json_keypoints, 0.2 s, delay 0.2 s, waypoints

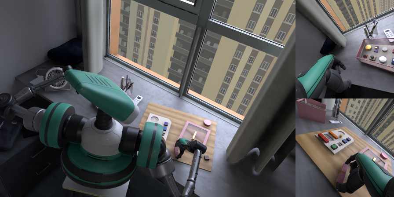R 314 -367 832, -6 24 -97, 97 24 -1, 44, tips 15 7 124, 14 88 125, 6 44 65, -10 41 58, -22 41 53. L 453 282 1030, 0 -1 -100, -99 -17 0, 23, tips 15 -21 124, 15 -73 126, 7 -44 74, -10 -40 66, -22 -39 60. Base. Camera -625 -201 2046, 74 5 -67, 18 -98 13
{"right": {"points": [321.4, -395.7, 948.1, 282.8, -374.4, 832.0, 344.5, -359.2, 831.7], "thumb": [15.3, 7.3, 124.3], "index": [14.4, 87.9, 125.2], "middle": [6.0, 43.8, 65.1], "ring": [-9.8, 41.2, 58.5], "little": [-21.6, 40.6, 53.0]}, "left": {"points": [452.9, 282.7, 1149.6, 431.7, 278.1, 1029.6, 474.0, 285.4, 1029.5], "thumb": [14.9, -20.7, 124.2], "index": [14.8, -73.3, 125.7], "middle": [6.5, -43.9, 73.7], "ring": [-10.1, -40.3, 66.0], "little": [-21.5, -39.2, 59.6]}, "base": [0.0, 0.0, 0.000]}

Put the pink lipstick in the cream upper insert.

{"right": {"points": [320.5, -395.9, 966.2, 289.9, -372.7, 849.9, 337.4, -361.0, 850.0], "thumb": [15.9, 15.9, 124.2], "index": [14.8, 80.6, 125.3], "middle": [6.0, 44.8, 64.1], "ring": [-9.9, 40.6, 58.6], "little": [-21.6, 41.6, 52.0]}, "left": {"points": [452.5, 282.5, 1150.5, 431.3, 278.1, 1030.5, 474.3, 285.4, 1030.6], "thumb": [15.1, -20.9, 124.2], "index": [14.7, -72.9, 125.7], "middle": [6.5, -44.0, 74.0], "ring": [-10.1, -40.5, 65.4], "little": [-20.7, -39.3, 59.6]}, "base": [-0.2, -0.2, 0.000]}
